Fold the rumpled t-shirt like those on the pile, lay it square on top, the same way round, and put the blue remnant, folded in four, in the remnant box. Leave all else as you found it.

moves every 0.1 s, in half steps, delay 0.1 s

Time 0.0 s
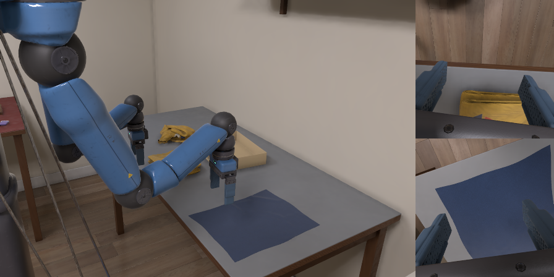C523 R514649493500600500461500592094e458613441 L431662582500600500461500592094e389621516

hold
E510495
E536482
E569466
E596452
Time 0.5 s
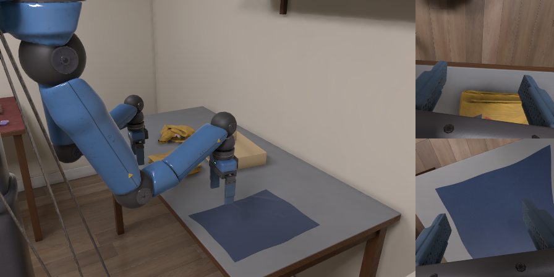C523 R514649493500600500461500592094e458613441 L431662582500600500461500592094e389621516

E606447
E596451
E568466
hold
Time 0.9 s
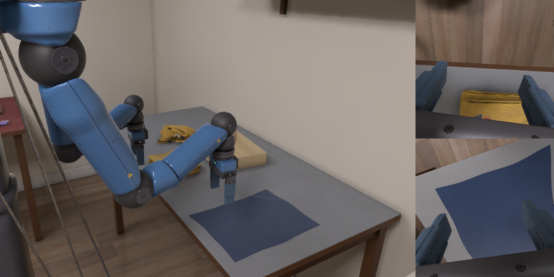C523 R514649493500600500461500592094e458613441 L431662582500600500461500592094e389621516

hold
hold
hold
hold
hold
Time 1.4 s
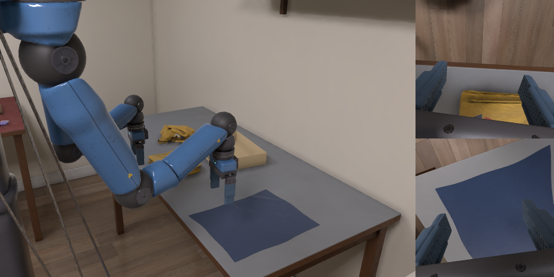C523 R514649493500600500461500592094e458613441 L431662582500600500461500592094e389621516

hold
E491502
E469508
E437516
E405525
E378531
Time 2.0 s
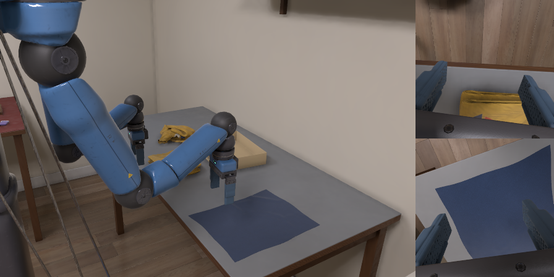C523 R514649493500600500461500592094e458613441 L431662582500600500461500592094e389621516

E363535
E361536
E372533
E394527
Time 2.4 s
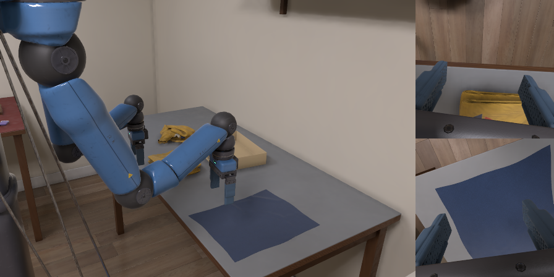C523 R514649493500600500461500592094e458613441 L431662582500600500461500592094e389621516

E427519
hold
hold
hold
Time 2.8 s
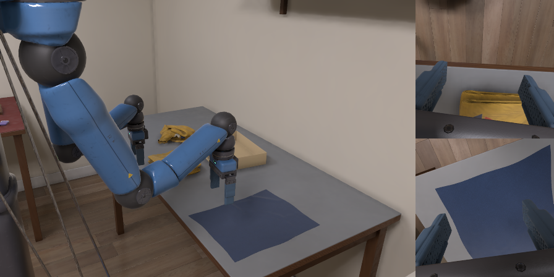C523 R514649493500600500461500592094e458613441 L431662582500600500461500592094e389621516

hold
hold
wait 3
B500503500
B500508501
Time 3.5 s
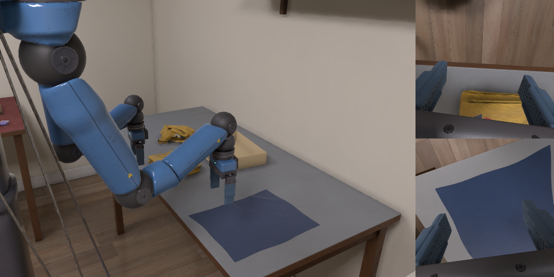C523 R514649493500600500461500592094e458613442 L431662583500600500461500592094e389621517

B500512501
B500515502
B499519502
B499523503
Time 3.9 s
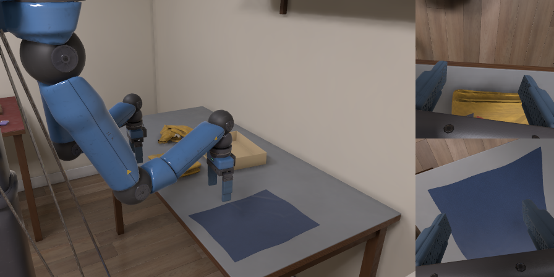C523 R511649500500600500460500592094e455613448 L428662589500600500460500592094e386621523

B499527503
B500530503
B499533503
B499537504
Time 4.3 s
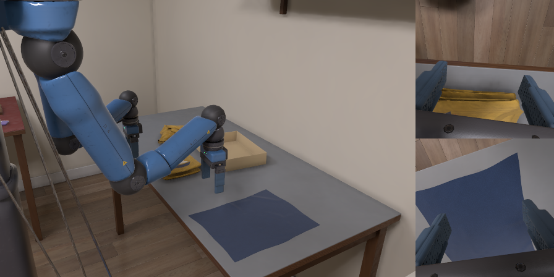C523 R505649513500600500459500591094e450613461 L421662601500600500459500591094e380621535

B499540504
B499543504
B499545505
B499547505
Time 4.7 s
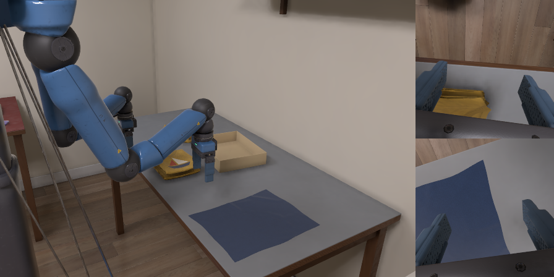C523 R496649532500600500458500591094e442613479 L411662619500600500458500591094e371621552

B499550505
B499552506
B499554506
B498555506
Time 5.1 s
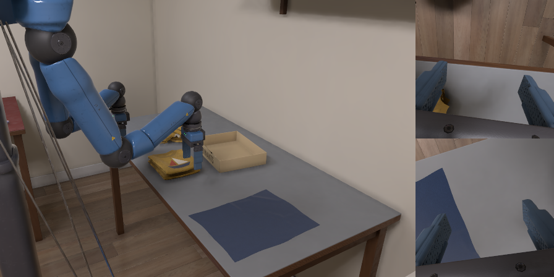C523 R486649555500600500457500590094e432613501 L398662641500600500456500590094e360621573

B498556506
B499557506
B499558506
B498559506
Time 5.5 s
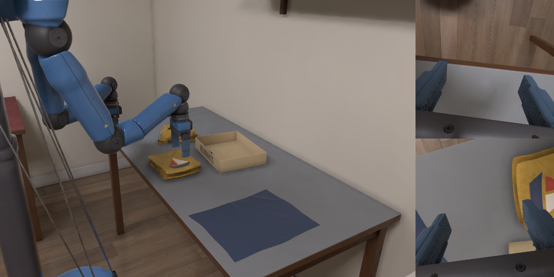C523 R473649580500600500455500589094e420613525 L384662664500600500455500589094e347621596

B498559506
B499559506
B499558507
B499558507
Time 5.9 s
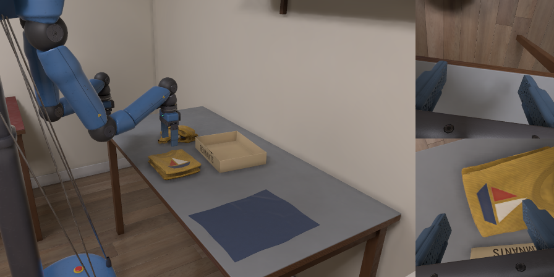C523 R459649606500600500453500588094e407613550 L368662688500600500453500588094e333621619

B498557506
B498556505
B499555506
B499553506
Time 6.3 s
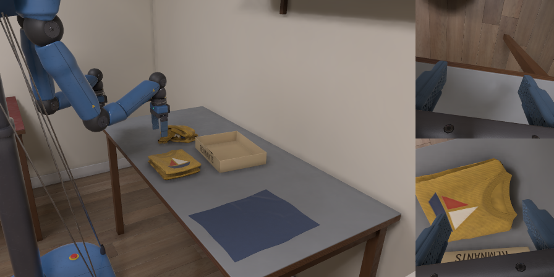C523 R446649630500600500452500587094e395613573 L354662711500600500451500587094e319621641

B499551506
B499549505
B499546505
B499544504
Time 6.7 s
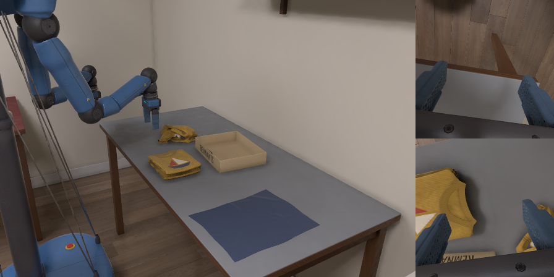C523 R433649652500600500450500587094e384613593 L340663730500600500450500586094e307621659

B499542504
B499539504
B499535504
B499531504
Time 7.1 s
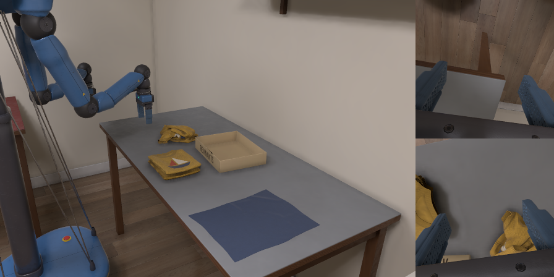C523 R423649668500600500449500586094e375613609 L329663746500600500449500586094e297621674

B499528503
B500525503
B500522502
B500518502
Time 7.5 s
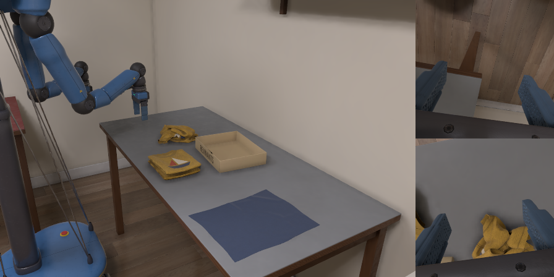C523 R417649679500600500448500586094e369613619 L322662755500600500448500585094e290621684

B499514501
B499510501
B500505501
hold
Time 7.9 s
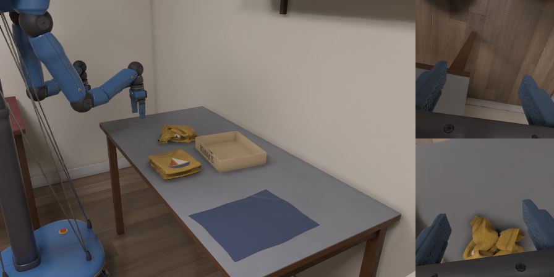C523 R414649683500600500448500585094e366613623 L319663760500600500448500585094e287621688

hold
hold
hold
hold
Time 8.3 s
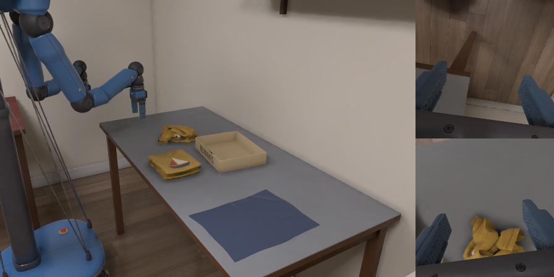C523 R415649682500600500448500585094e366613623 L319662759500600500448500585094e288621688

R499498497500498500500
R511498474504490498500
R524498449506482494500
R531496435507478493500
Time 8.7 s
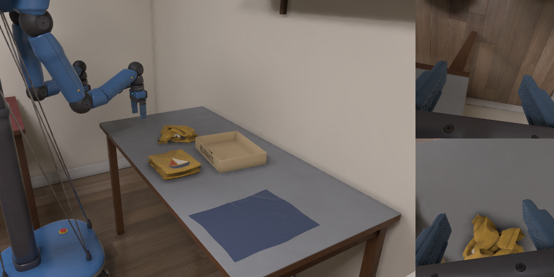C523 R417649677502600502442499581094e365615619 L319663759500600500448500585094e287621688

R535494428509476494500
R537494424510472492500
R538494423509470489500
R538496420508472491500
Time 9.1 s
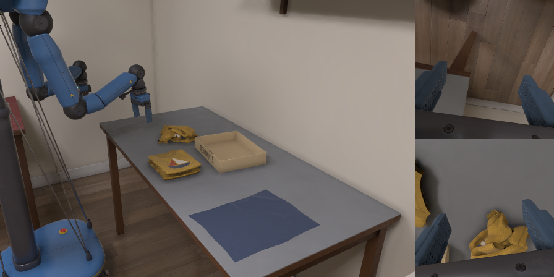C523 R425648661507599511426498567094e362618609 L319662759500600500448500585094e288621688

R538496420508472491500
R537494424508472491500
R533494427508474491500
R529496433507476493500
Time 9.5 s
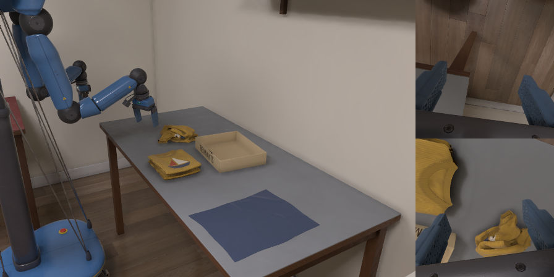C523 R433646643510597520413499550094e359619602 L319662759500600500448500585094e288621688

R526496446506478494500
R516496470
hold
R500500500
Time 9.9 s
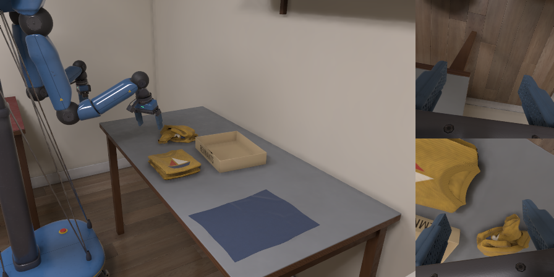C523 R437646636510597524409500541094e360619600 L319662759500600500448500585094e288621688

hold
R497502505501500498460
R493510531501502498460
R489518559503504499460
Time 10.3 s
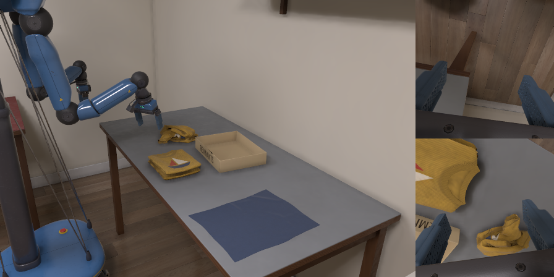C523 R436647639511596524409500541094e359619601 L319662759500600500448500585094e288621688

R488522577504504498500
R485526585504504498460
R488530589506506499500
R492534589507506497500
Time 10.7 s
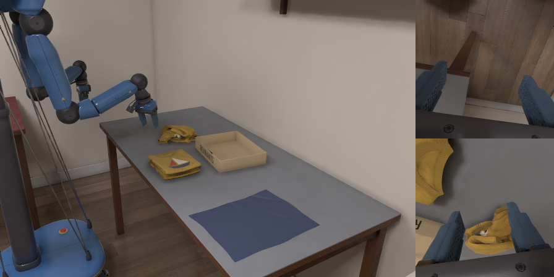C523 R434653657513596526411500545054e359619604 L319663759500600500448500585094e288621688

R497540585507506497500
R502546584504506498500
R510546579504506498500
R513548574
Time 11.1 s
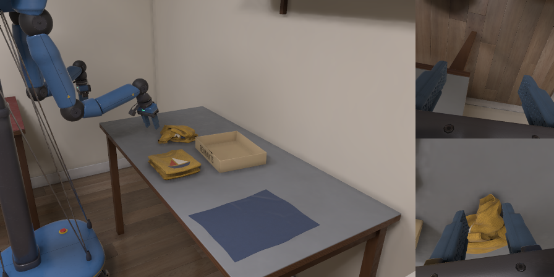C523 R434663676517595528413501549046e362618610 L319662759500600500448500585094e288621688

R515546568503504499500
R514540558504504498500
R508522533
R503506511
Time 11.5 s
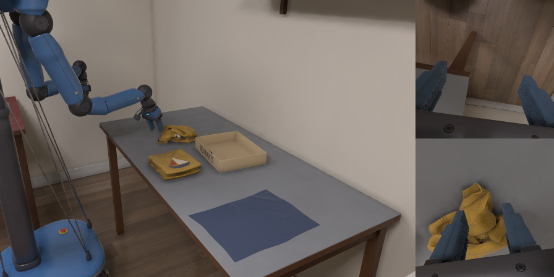C523 R437671688518594529414501551046e367615617 L319663759500600500448500585094e288621688

R500500500
hold
hold
hold
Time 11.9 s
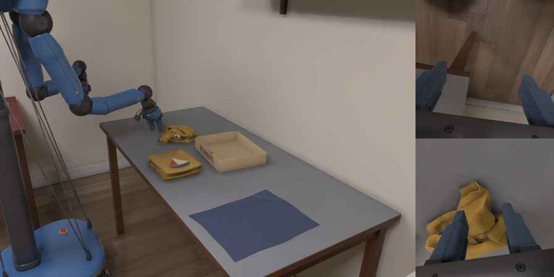C523 R437671688518594530414501551046e367615617 L319662759500600500448500585094e288621688

R501500498
hold
hold
hold
R505512508
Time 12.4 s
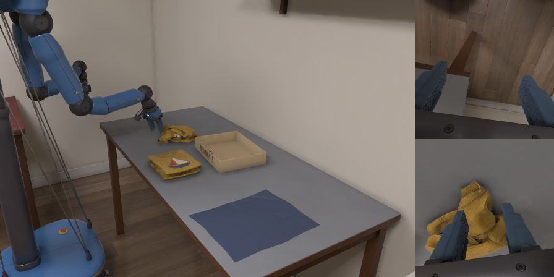C523 R437671688518594530414501551046e367615617 L319663759500600500448500585094e288621688

R509526515499502502500
R509532520
R509534520
R508536517
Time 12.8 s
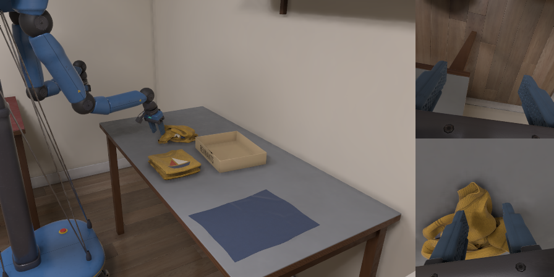C523 R438677691518594529414500552046e370613621 L319663759500600500448500585094e288621688

R508534517
R507532516
R506530513
R505518508
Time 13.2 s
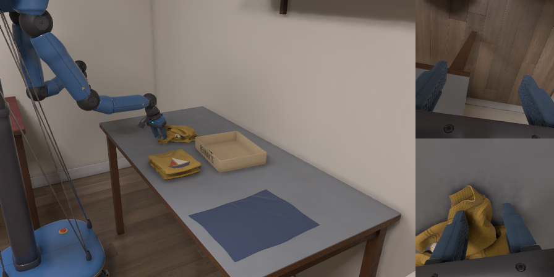C523 R440685695518594529414500552046e374610625 L319662759500600500448500585094e288621688

hold
hold
hold
hold
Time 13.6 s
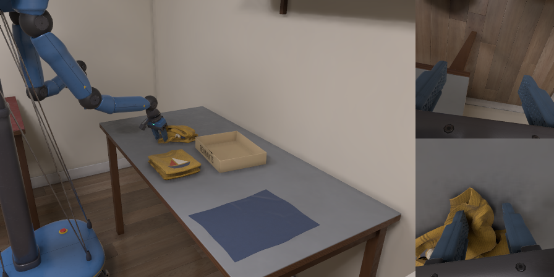C523 R441687696518594529414500552046e375610625 L319663759500600500448500585094e288621688

hold
R500502500
R500504500
R500504500
R500504500
hold
R500506500
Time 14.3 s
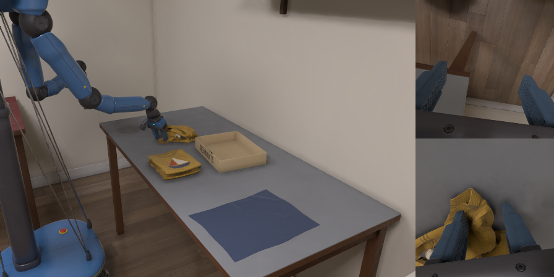C523 R441687696518594529414501552046e375610625 L319662759500600500448500585094e288621688

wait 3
R501506503
hold
R500506500
hold
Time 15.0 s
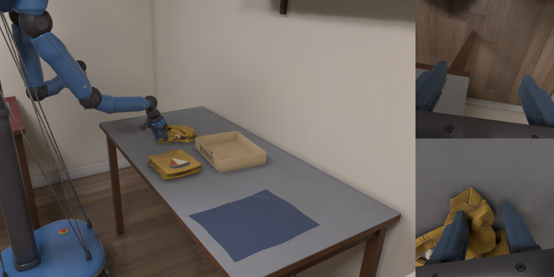C523 R441687696518594529414501552046e375610626 L319662759500600500448500585094e288621688

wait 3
R500506500501500503460
R500506500501500503460
R500506500502500501460
R499506502502500501461
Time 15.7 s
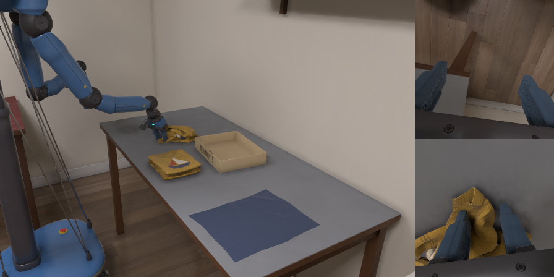C523 R441687696518594529414501552025e375610626 L319662759500600500448500585094e288621688

R497506501
hold
hold
hold
hold
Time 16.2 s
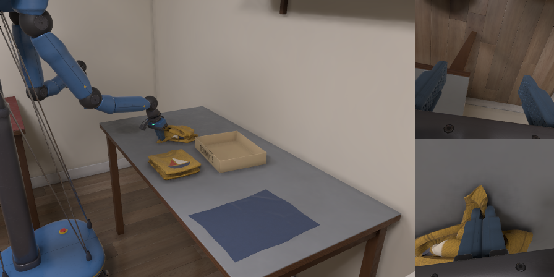C523 R441687696518594529414500552004e375610626 L319662759500600500448500585094e288621688

hold
hold
hold
R498504499
hold
R498506499
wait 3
R501478503503502499500
R500454504
R501440506504504498500
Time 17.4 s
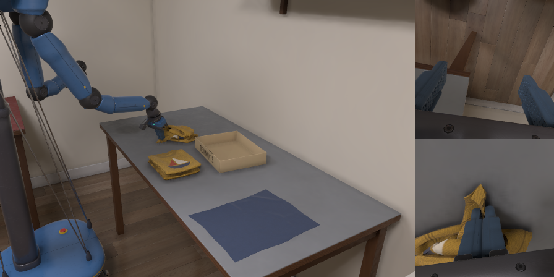C523 R441683696518593530415500553004e374611624 L319663759500600500448500585094e287621688

R501436506505504496500
R502432508508504495500
R501428510508504495500
R500426512509504494500
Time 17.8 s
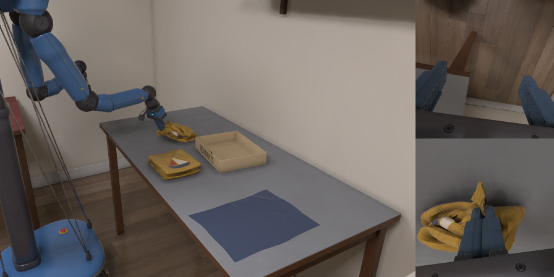C523 R441669698522591534417500555004e371613622 L319662759500600500448500585094e288621688

R499424513512502491500
R498422515515502491500
R495418516516502489500
R494414517516502489500
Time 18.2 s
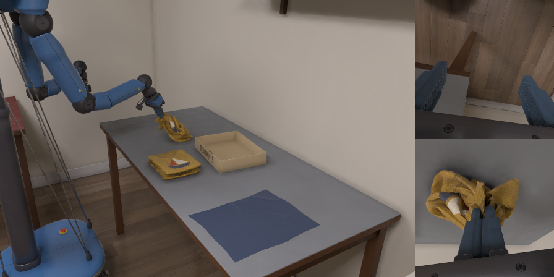C523 R441651701529586542418500557004e368614620 L319663759500600500448500585094e288621688

R495414520516502489500
R495412520517502487500
R495410520517502487500
R494410517519502488500
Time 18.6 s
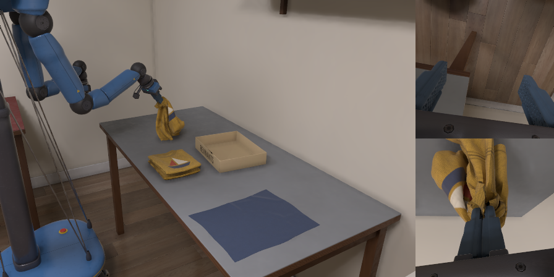C523 R440632705537577552419500558004e366614620 L319663759500600500448500585094e288621688

R494410517519502488500
R494410517517504487500
R494410517517504487500
R490412517517502487500
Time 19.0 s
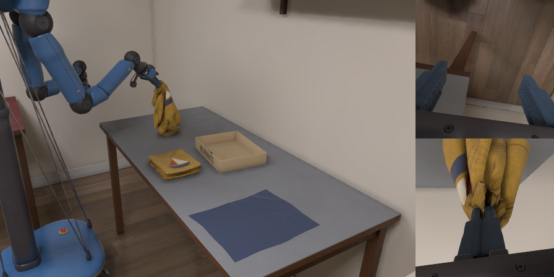C523 R438611709546565561420500560004e366614622 L319662759500600500448500585094e288621688

R488412516517500487500
R487414513517502487500
R488414512515502488500
R486418510515502488500
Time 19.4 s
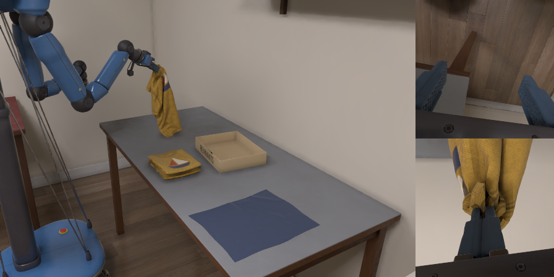C523 R436592712552552568421500561004e367612625 L319663759500600500448500585094e288621688

R486420510516502489500
R488422512515502488500
R488426512514502490500
R488430509514500490500
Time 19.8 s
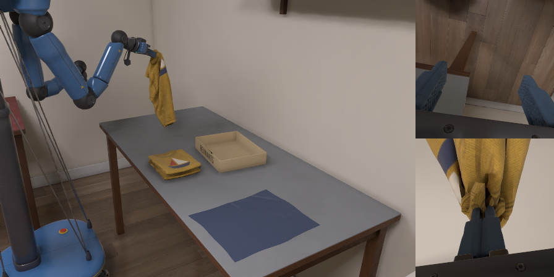C523 R433574715557540572422500562004e368610630 L319663759500600500448500585094e288621688

R489434507512500491500
R490434508512502491500
R490442508510502492500
R492466505506500494500
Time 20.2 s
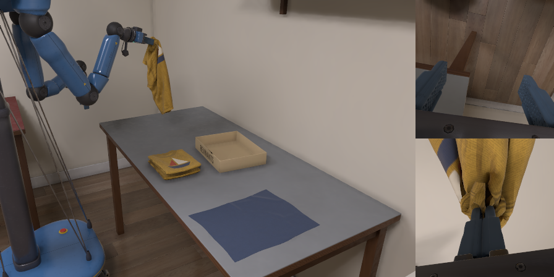C523 R430560717560529575422500563004e370607635 L319662759500600500448500585094e288621688

R497490501
hold
hold
R500500500
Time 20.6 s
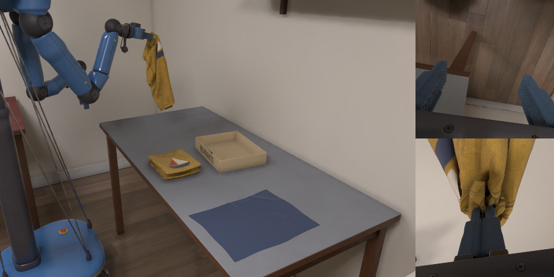C523 R430557717560527575422500563004e370607635 L319663759500600500448500585094e288621688

hold
hold
hold
hold
